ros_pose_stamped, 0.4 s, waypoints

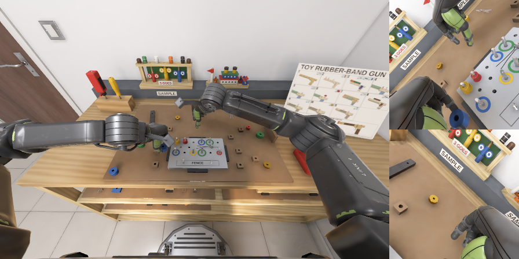R 542 -4 89, 0 7 -100, 97 23 2, 20, tips 15 22 124, 15 71 125, 7 44 75, -10 40 66, -21 39 60. L 406 125 85, 1 1 -100, -97 26 -1, 12, tips 15 -28 124, 15 -65 125, 7 -45 63, -10 -42 56, -22 -41 51. Base. Head 0 46. Camera 104 1 493, 69 0 -72, 0 -100 0
right_pose: {position: {x: 0.5420, y: -0.0043, z: 0.0889}, orientation: {x: -0.621, y: -0.783, z: -0.028, w: 0.022}}
right_gripper: {position: 0.0204}
right_thumb: {thumb_x: 0.0154, thumb_y: 0.0222, thumb_z: 0.1245}
right_index: {index_x: 0.0152, index_y: 0.0712, index_z: 0.1254}
right_middle: {middle_x: 0.0067, middle_y: 0.0440, middle_z: 0.0745}
right_ring: {ring_x: -0.0099, ring_y: 0.0400, ring_z: 0.0663}
right_little: {little_x: -0.0214, little_y: 0.0394, little_z: 0.0597}
left_pose: {position: {x: 0.4061, y: 0.1249, z: 0.0847}, orientation: {x: -0.610, y: 0.793, z: 0.001, w: 0.009}}
left_gripper: {position: 0.0125}
left_thumb: {thumb_x: 0.0153, thumb_y: -0.0277, thumb_z: 0.1238}
left_index: {index_x: 0.0154, index_y: -0.0651, index_z: 0.1250}
left_middle: {middle_x: 0.0066, middle_y: -0.0452, middle_z: 0.0626}
left_ring: {ring_x: -0.0100, ring_y: -0.0425, ring_z: 0.0560}
left_little: {little_x: -0.0218, little_y: -0.0415, little_z: 0.0507}
base: {forward: 0.0000, left: 0.0000, turn_left: 0.000}
head: {pan: 0.002, tilt: 0.802}

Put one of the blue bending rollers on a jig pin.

right_pose: {position: {x: 0.6204, y: -0.0616, z: 0.0879}, orientation: {x: -0.685, y: -0.726, z: -0.052, w: 0.046}}
right_gripper: {position: 0.0199}
right_thumb: {thumb_x: 0.0156, thumb_y: 0.0221, thumb_z: 0.1245}
right_index: {index_x: 0.0152, index_y: 0.0713, index_z: 0.1254}
right_middle: {middle_x: 0.0066, middle_y: 0.0440, middle_z: 0.0746}
right_ring: {ring_x: -0.0099, ring_y: 0.0409, ring_z: 0.0657}
right_little: {little_x: -0.0210, little_y: 0.0395, little_z: 0.0594}
left_pose: {position: {x: 0.4165, y: 0.0809, z: 0.0789}, orientation: {x: -0.617, y: 0.787, z: -0.001, w: 0.012}}
left_gripper: {position: 0.0000}
left_thumb: {thumb_x: 0.0184, thumb_y: -0.0589, thumb_z: 0.1115}
left_index: {index_x: 0.0204, index_y: -0.0349, index_z: 0.1116}
left_middle: {middle_x: 0.0066, middle_y: -0.0448, middle_z: 0.0628}
left_ring: {ring_x: -0.0101, ring_y: -0.0427, ring_z: 0.0557}
left_little: {little_x: -0.0212, little_y: -0.0411, little_z: 0.0515}
base: {forward: -0.0001, left: 0.0002, turn_left: 0.000}
head: {pan: -0.005, tilt: 0.802}
